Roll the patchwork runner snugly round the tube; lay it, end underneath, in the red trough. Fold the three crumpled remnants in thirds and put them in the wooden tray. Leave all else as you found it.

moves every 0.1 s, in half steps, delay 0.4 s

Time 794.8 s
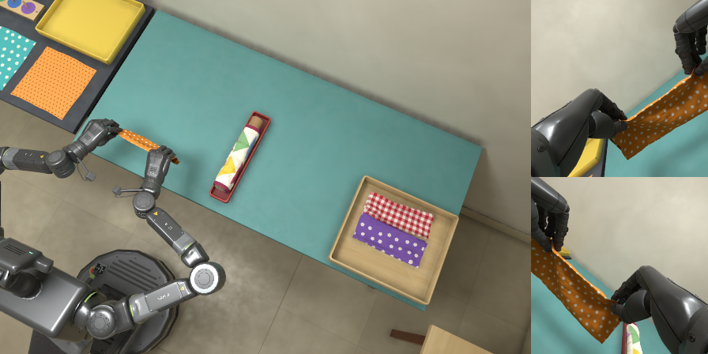C573 R410850379512577563514436575000t516533624i522547625m504547625r487547622l472549609e455829271 L370850399541577550452564440000t516459625i522446627m504449626r488453622l472451610e261848370

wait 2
B500499500
B500495500
B500490500
B501484500
B501479500
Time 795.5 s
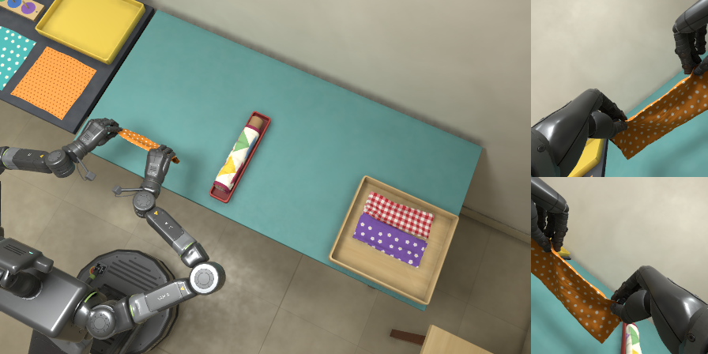C573 R410849379512577563514436575000t516533624i522547625m504547625r487547622l472549609e455828272 L370849399541577550452564440000t516459625i522446627m504449626r488453622l472451610e261848370

B501474500
B501469500
B501465501
B501460501
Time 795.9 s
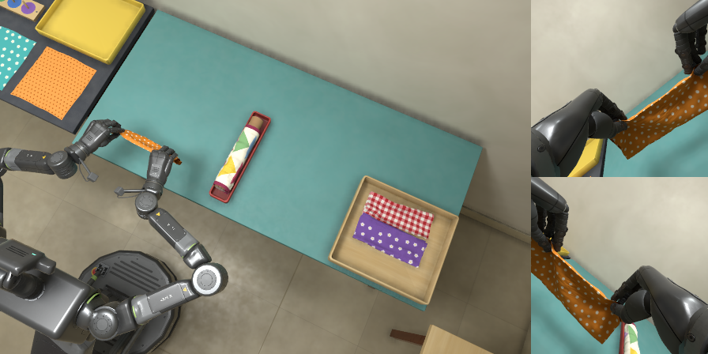C573 R413849378513577563514436575000t516533624i522547625m504547625r487547622l472549609e459828270 L372849398541577550452564440000t516459625i522446627m504449626r488453622l472451610e265848368

B501455500
B501451500
B501447500
B502444501
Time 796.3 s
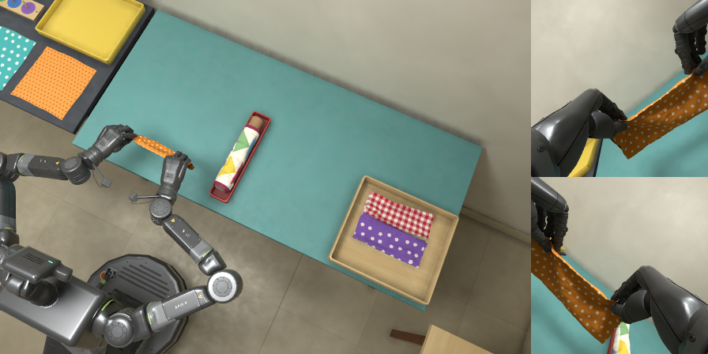C573 R425849372512577563514436575000t516533624i522547625m504547625r487547622l472549609e471828265 L385850392541577550452564440000t516459625i522446627m504449626r488453622l472451610e277848363

B502441501
B502438501
B502435500
B502433500
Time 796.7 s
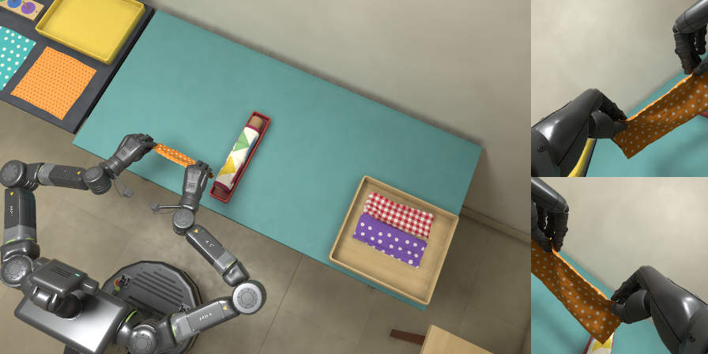C573 R444849364512577563514436575000t516533624i522547625m504547625r487547622l472549609e490828256 L403850384541577550452564440000t516459625i522446627m504449626r488453622l472451610e296848354

B502431500
B502430501
B502428501
B502429501
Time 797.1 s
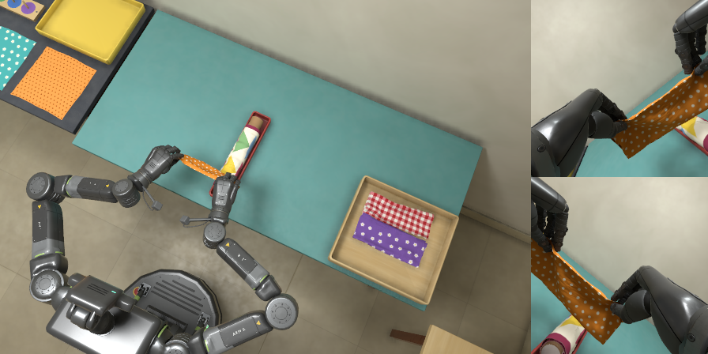C573 R469849353512577563514436575000t516533624i522547625m504547625r487547622l472549609e514828246 L428850373541577550452564440000t516459625i522446627m504449626r488453622l472451610e320848344

B502427500
B502428500
B502427501
B502429501
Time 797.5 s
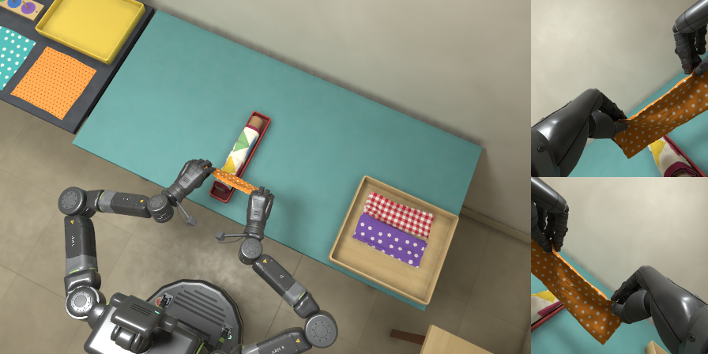C573 R497849341512577563514436575000t516533624i522547625m504547625r487547622l472549609e542828234 L456849361540577550452564440000t516459625i522446627m504449626r488453622l472451610e347848331

B502430501
B502433500
B502434500
B502436500
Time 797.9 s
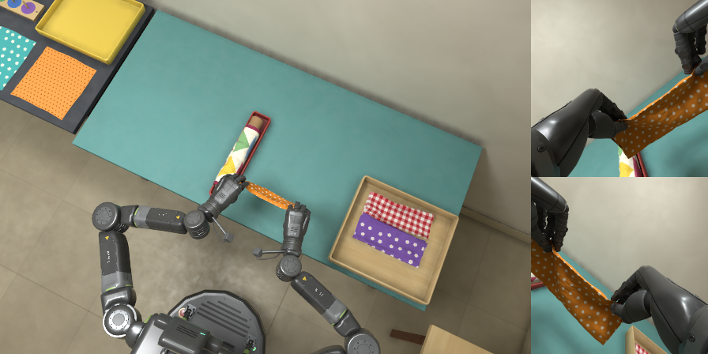C573 R525849328512577563514436575000t516533624i522547625m504547625r487547622l472549609e571828221 L484849348540577550452564440000t516459625i522446627m504449626r488453622l472451610e376848318

B502439501
B502442501
B501446501
B501448500
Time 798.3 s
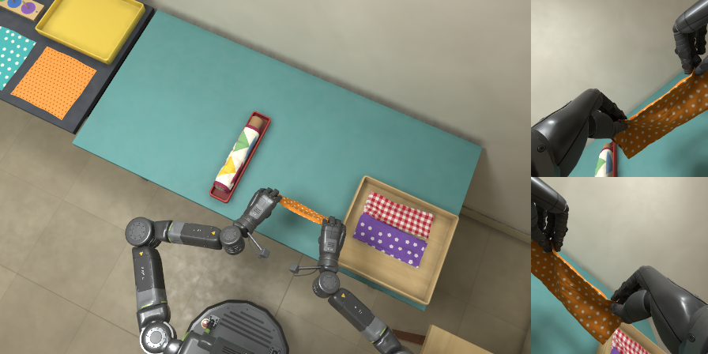C573 R553849317512577563514436575000t516533624i522547625m504547625r487547622l472549609e598828210 L512849336540577550452564440000t516459625i522446627m504449626r488453622l472451610e404848306

B501454500
B501458500
B501462501
B501466501
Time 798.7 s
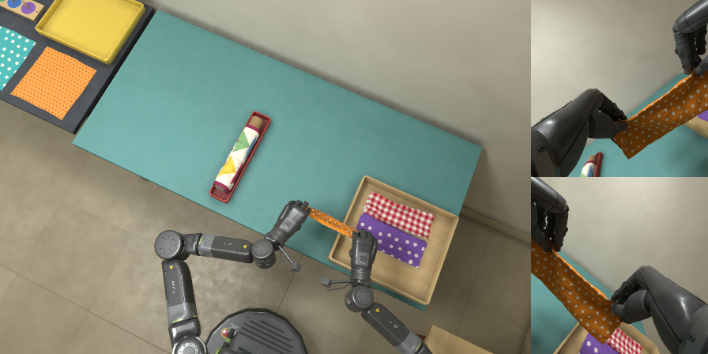C573 R576849307512577563513436575000t516533624i522547625m504547625r487547622l472549609e622828200 L535850326540577550452564440000t516459625i522446627m504449626r488453622l472451610e427848296

B501471500
B501476500
B501481500
B500487500
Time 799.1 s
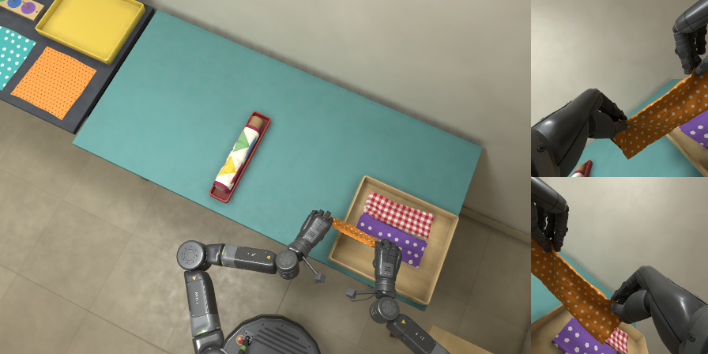C573 R593849299511577563513436575000t516533624i522547625m504547625r487547622l472549609e639828192 L552849319540577550452564440000t516459625i522446627m504449626r488453622l472451610e444848288

B500492500
hold
hold
hold
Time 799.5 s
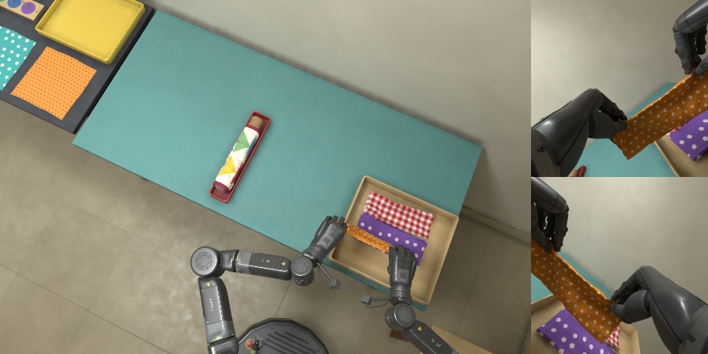C573 R603849295511577563513436575000t516533624i522547625m504547625r487547622l472549609e649828188 L562849314540577550452564440000t516459625i522446627m504449626r488453622l472451610e454848284

hold
hold
R502498496 L502498496
R507500495497500501500 L507500495497500501500
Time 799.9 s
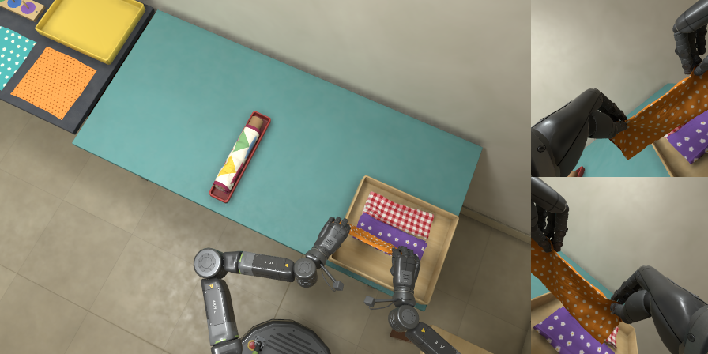C573 R605849294511577563513436575000t516533624i522547625m504547625r487547622l472549609e651828187 L564849314540577550452564440000t516459625i522446627m504449626r488453622l472451610e456848283

R518502492495500502500 L518502492496500503500
R532504487492500502500 L532504487493502505500
R543508482489500503500 L543506484492502507500
R549510481488500505500 L548508483489502508500
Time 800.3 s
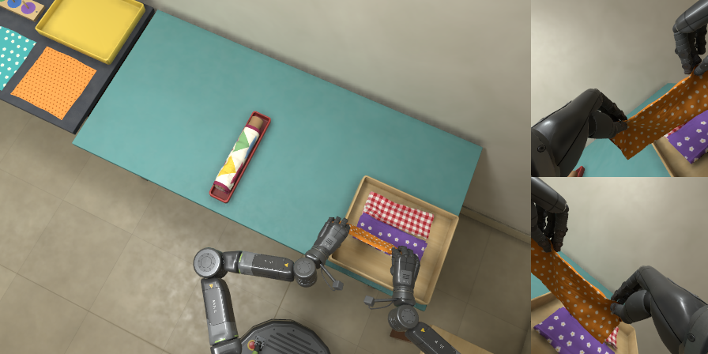C573 R605849294512577563513436575000t516533624i522547625m504547625r487547622l472549609e651828187 L564849314540577550452564440000t516459625i522446627m504449626r488453622l472451610e456848283

R547512480486500504500 L548510483489502508500
R545514483486500504500 L546512482487502507500
R544516485486500504500e506492472 L543516482487502507500e551490502
R544520485486500506500 L542520486487502507500
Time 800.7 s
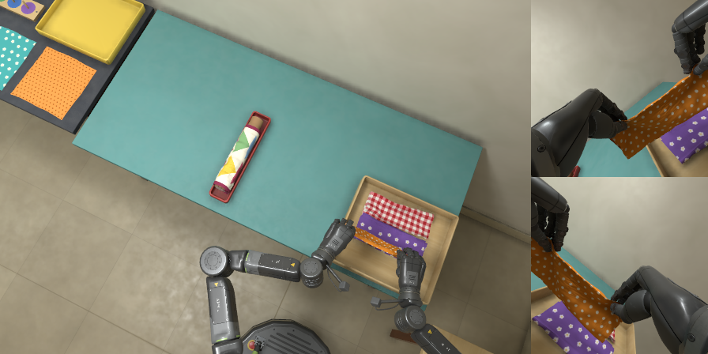C573 R610851292510580559514440579000t516533624i522547625m504547625r487547622l472549609e653828183 L569851312538580546450560438000t516459625i522446627m504449626r488453622l472451610e462848285

R542522486486498506500 L541522488487502507500
R538526489485498508500 L538526489486502509500
R534528491486498506500 L534528491485502508500
R526530494484498505500 L526532494485500508500
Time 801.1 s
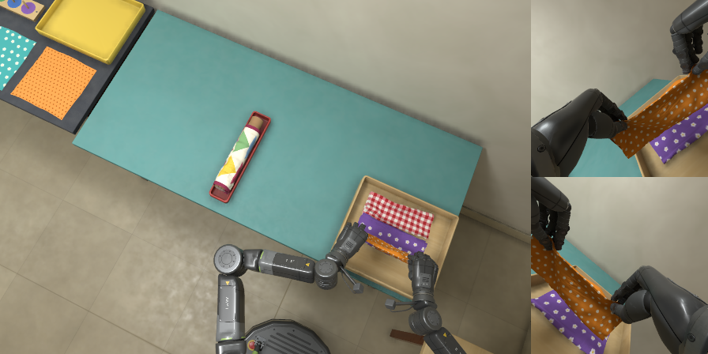C573 R620854289508585552516448584000t516533624i522547625m504547625r487547622l472549609e654828176 L579854308534586539446552433000t516459625i522446627m504449626r488453622l472451610e473846286

R520532497481500506500 L518532496485500508500
R511530501484500505500 L512530499486500509500
R506526501486500504500 L508526502487502507500
R504520500489500503500 L504520502490500506500
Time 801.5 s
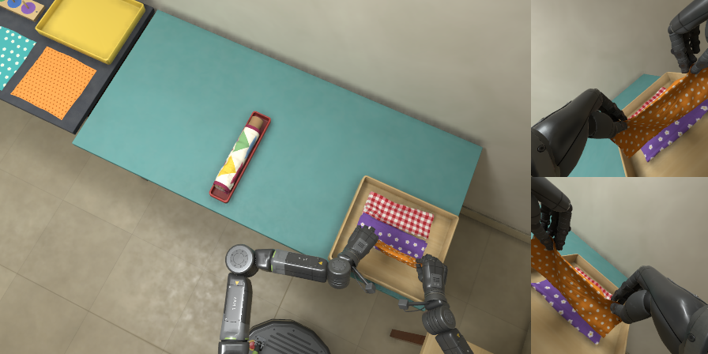C573 R628860286503590543517457589000t516533624i522547625m504547626r487547622l472549609e655828172 L587860306530591530443542430000t516459625i522446627m504449626r488453622l472451610e482846285

R502512501492500502500 L502514501493500505500
R500506500e497494510
Le500496500
hold
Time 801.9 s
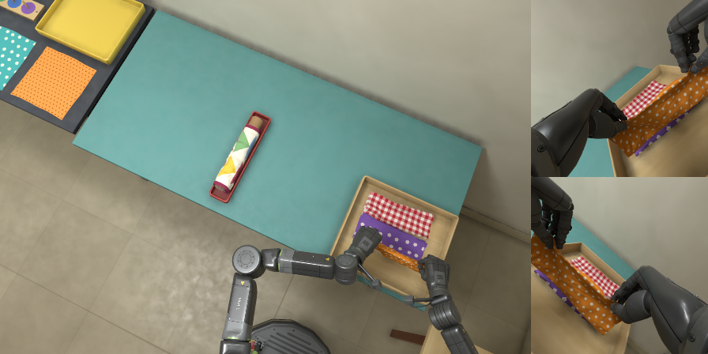C573 R631867286499595532518468593000t516533624i522547625m504547626r487547622l472549609e655828173 L590867305525595520440531426000t515459625i522446627m504449626r488453622l472451610e486848285

R496494498500500500500
R496500498
hold
L498498499
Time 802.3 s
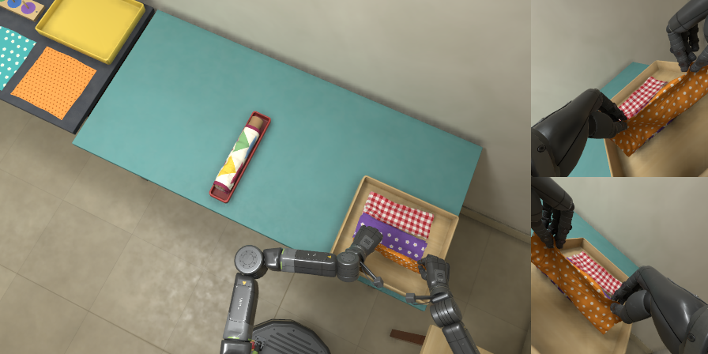C573 R632869286498596529519472594000t516533624i522547625m504547626r487547622l472549609e655827174 L591869306522596517440527425000t515459625i522446627m504449626r488453622l472451610e487848285

hold
hold
hold
hold
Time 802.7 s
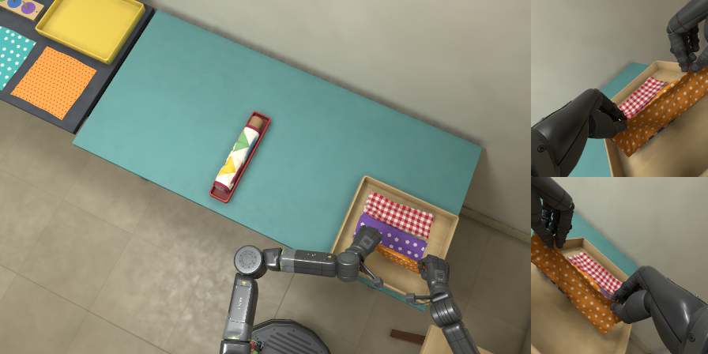C573 R632869286498596529519472594000t516533624i522547625m504547626r487547622l472549609e655827174 L591869306523596517440528425000t515459625i522446627m504449626r488453622l472451610e487847285

R496496500 L496496498
hold
hold
L496498500
R496498498
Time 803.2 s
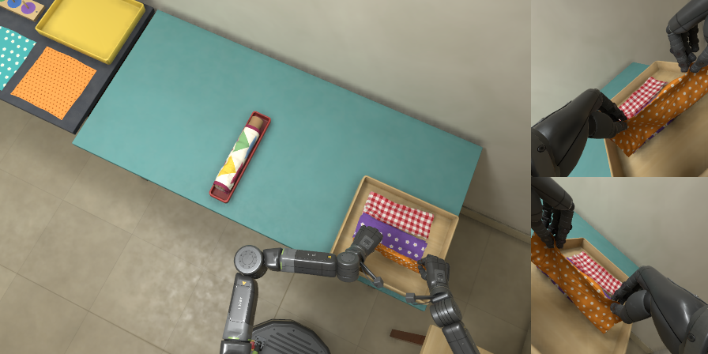C573 R632869286498596529519472594000t516533624i522547625m504547626r487547622l472549609e655827174 L591869305523596517440528425000t515459625i522446627m504449626r488453622l472451610e487847285

hold
hold
hold
hold
hold
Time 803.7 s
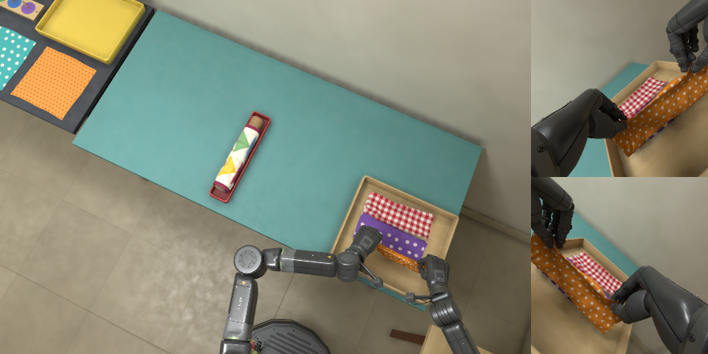C573 R631869286498596529519472594000t516533624i522547625m504547626r487547622l472549609e655827174 L590869306523596517440528425000t515459625i522446627m504449626r488453622l472451610e487847285

R497500501503500499500 L497500501503500499500
R499502502505500498500 L501504503505500496500
R502506505509500496500 L501508507508500493500
R503510506512500495500 L502510508511500492500
R502512508514500494500 L502512510513500493500
R501512507514500496500 L502512510512500490500
R501512507514500496500 L502514510512500490500
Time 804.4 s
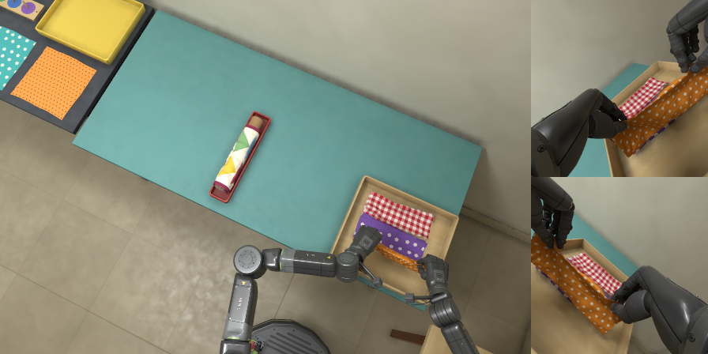C573 R632869286499595531518470594000t516533624i522547625m504547626r487547622l472549609e655827174 L591869306524595519440530426000t515459625i522446627m504449626r488453622l472451610e487848285

R501514507514500496500 L501516507511500492500
R502516505511500497500 L501518507508500493500
R500518504508500498500 L500520504507500495500
R499518502505500498500 L499518502
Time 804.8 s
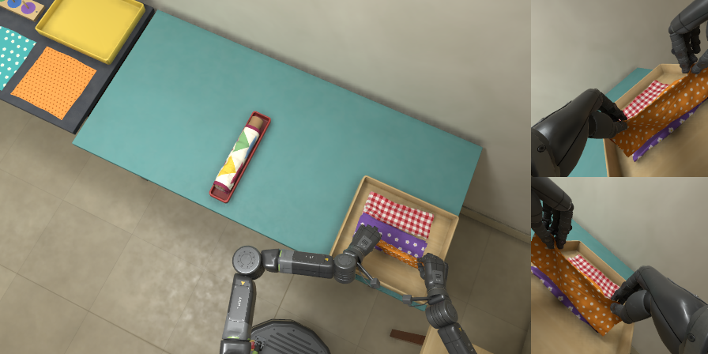C573 R633872288502592539517461591000t516533624i522547625m504547626r487547622l472549609e655831173 L592872308529592527442539429000t515459625i522446627m504449626r488453622l472451610e485852284

R496518495 L497516496
R492512489499500502500 L494510490498500499500
R491508484496500503500 L491508484495500502500e495498502
R488504480494500503500 L487506482494500503500
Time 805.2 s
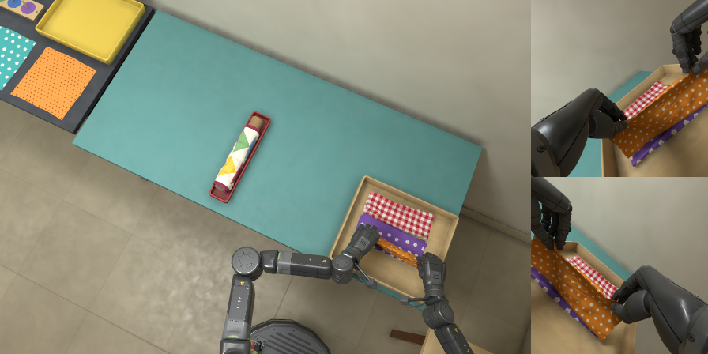C573 R633876290504589545517455588000t516533624i522547625m504547626r487547622l472549609e656835173 L592876310533589532444545431000t515459625i522446627m504449626r488453622l472451610e484856284

R488504480492498502500 L488504480493500505500
R488506480489498503500 L488506480491502504500
R490508481489500503500 L490506481491502504500
R490508481489500503500 L489508483490500506500
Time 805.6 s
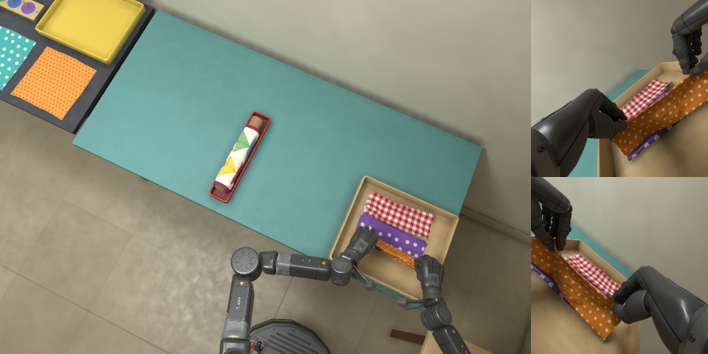C573 R632879288503590544517456588000t516533624i522547625m504547626r487547622l472549609e656837172 L592879308532590530443544430000t515459625i522446627m504449626r488453622l472451610e483858284

R489506483488498505500e499482497 L490508481487500507500
R489508483486498506500 L490508481487502507500
R489510483486498506500 L490510481487502507500
R491512484486500506500 L488512484487500507500
